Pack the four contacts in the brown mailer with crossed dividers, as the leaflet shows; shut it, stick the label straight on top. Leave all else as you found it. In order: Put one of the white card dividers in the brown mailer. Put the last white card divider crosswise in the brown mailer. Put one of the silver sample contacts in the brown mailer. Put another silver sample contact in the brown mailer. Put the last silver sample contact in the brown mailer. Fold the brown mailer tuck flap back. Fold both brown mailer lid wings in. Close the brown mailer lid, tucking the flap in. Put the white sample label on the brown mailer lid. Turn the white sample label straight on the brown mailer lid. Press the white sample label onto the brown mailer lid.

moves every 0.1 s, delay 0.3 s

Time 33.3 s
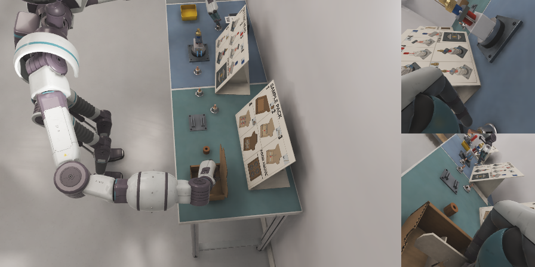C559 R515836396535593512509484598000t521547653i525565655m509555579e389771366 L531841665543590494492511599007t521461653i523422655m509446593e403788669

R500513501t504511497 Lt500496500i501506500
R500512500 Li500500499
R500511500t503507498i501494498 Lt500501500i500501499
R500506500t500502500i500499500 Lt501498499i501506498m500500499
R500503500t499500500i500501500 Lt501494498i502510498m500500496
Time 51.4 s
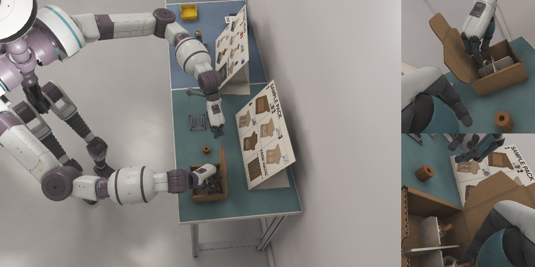C559 R516839387542589482562486577000t522543653i525568655m509556578e368796374 L518830452504599490466510593007t522462653i524422655m509446593e456778582

hold
Rt500499500
Rt500499500i500501500
R500499500t500497500i499503500
R500490500t500496500i499504500
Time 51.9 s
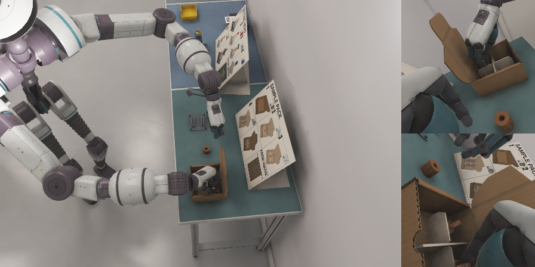C559 R516843387542589482562486578001t522542653i524570655m509556578e368798375 L518830452504599490466510593007t522462653i524422655m509446593e456778582

R499481500t500497500i499504500m500499502e500491492
R497474500t500499500i499504500m500498507e498488488
R492473500t500502500i500502500m500499505
R484471498501502501500m500499509
R475472498503505502500t500501500i500501500
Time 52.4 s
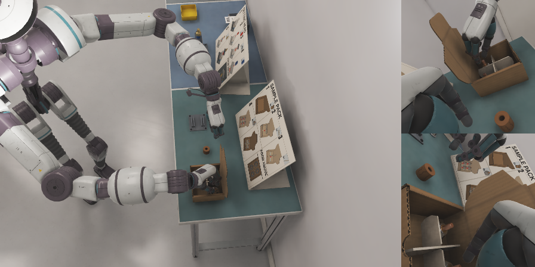C559 R516837387542589482562486577006t521538653i524574655m509556580e368796374 L518830452504599490466510593007t522462653i524422655m509446593e456778582

R471481498506510504500t500499500i500502500m500500506
R470491499509513506500
R472498499510515507500m500500503
R473500499509515507500
R474501499509515507500
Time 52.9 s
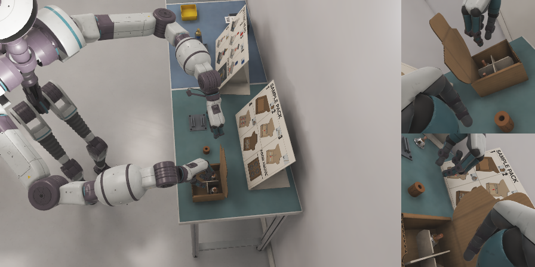C559 R506825387539590482568485572005t521539653i524577655m509554590e359794364 L518830452504599490466510593007t522462653i524422655m509446593e456778582

R473501499509515507500
R473500499509515507500
R473501499509515507500
R474502499509515507500
R476501498508514506500
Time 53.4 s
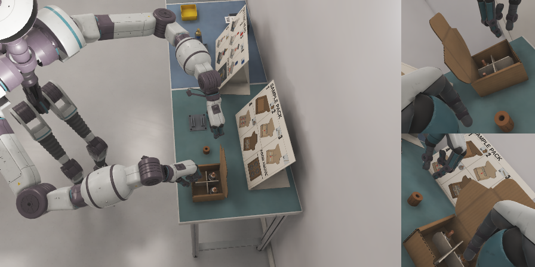C559 R489824387522597491588484544007t521538653i524578655m509554593e348798358 L518830452504599490466510593007t522462653i524422655m509446593e456778582

R481501499506511505500
R487501500504507504500
R494500500502503502500
hold
hold
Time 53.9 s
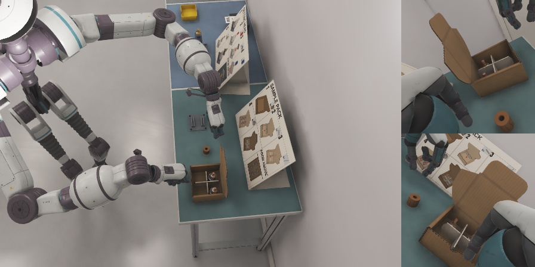C559 R476825387511599501597489519007t521538653i524578655m509554593e339803355 L518830452504599490466510593007t522462653i524422655m509446593e456778582

hold
B501498506
B502494516
B504490529
B507486540
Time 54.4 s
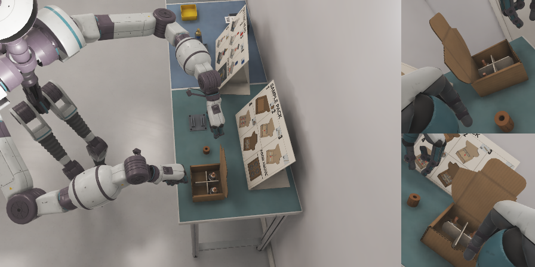C559 R475825387510599502598490518007t521538653i524578655m509554593e338803354 L518830452504599490466510593007t522462653i524422655m509446593e456778582

B509483550
B510480558
B511477566
B512475572
B513474576
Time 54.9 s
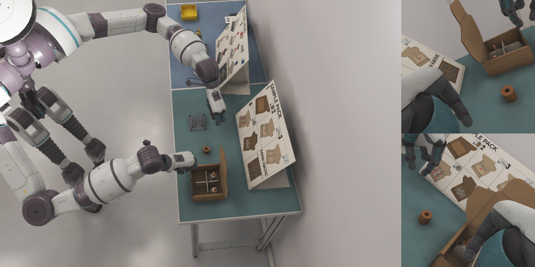C559 R485825401510599503595489529007t521538653i524578655m509554593e353803352 L520830471505599491455510589007t522462653i524422655m509446593e443778592

B513473579
B514472580
B514473578
B513474575
B512476570
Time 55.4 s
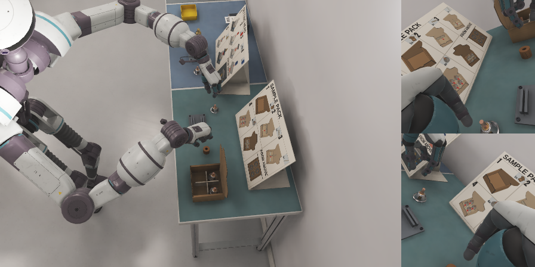C559 R503825440509599506582490556007t521538653i524578655m509554593e387803354 L516830518507599493431510572007t522462653i524422655m509446593e410778610

B511478564
B509481556
B507484547
B506488537
B504491526
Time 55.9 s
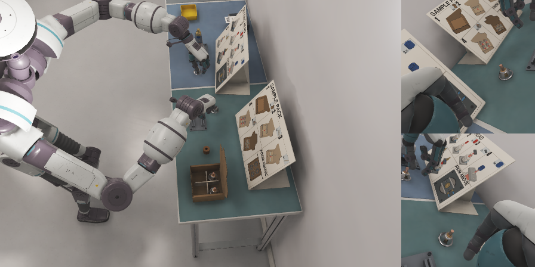C559 R508825475507599508566490574007t521538653i524578655m509554593e420803365 L502830553509599494416511553007t522462653i524422655m509446593e373778617

B502495514
hold
hold
hold
hold
